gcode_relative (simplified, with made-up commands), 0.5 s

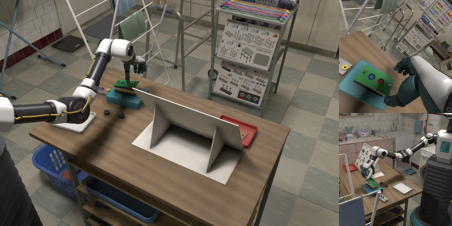R 616 -499 147, 0 4 -100, 96 -27 -1, 71, tips 15 3 124, 21 90 125, 4 90 125, -13 90 121, -27 93 108. Base. Camera -612 -786 993, 76 7 -65, 9 -100 -1

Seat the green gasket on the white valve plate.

G91 G1 X-23.9 Y16.1 Z-11.4 A0.0 B0.0 C0.0 S71.5
